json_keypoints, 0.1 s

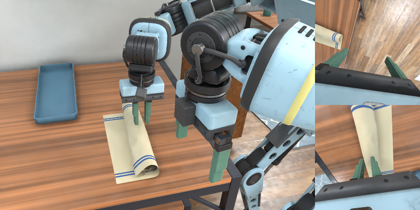R 534 -152 70, 1 1 -100, 99 -15 1, 20. L 545 156 211, 0 0 -100, 0 100 0, 110. Base. Camera 780 493 572, -35 -76 -55, -92 40 3
{"right": {"points": [532.8, -152.4, 190.5, 514.1, -148.7, 70.4, 553.2, -154.7, 70.6]}, "left": {"points": [544.6, 155.7, 330.7, 544.6, 220.6, 210.6, 544.7, 90.6, 210.7]}, "base": [0.0, 0.0, 0.000]}

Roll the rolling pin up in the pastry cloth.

{"right": {"points": [521.7, -158.6, 190.5, 502.2, -153.7, 70.5, 541.0, -161.4, 70.4]}, "left": {"points": [544.7, 155.4, 330.7, 544.6, 220.4, 210.7, 544.7, 90.4, 210.7]}, "base": [5.4, -13.6, 0.036]}
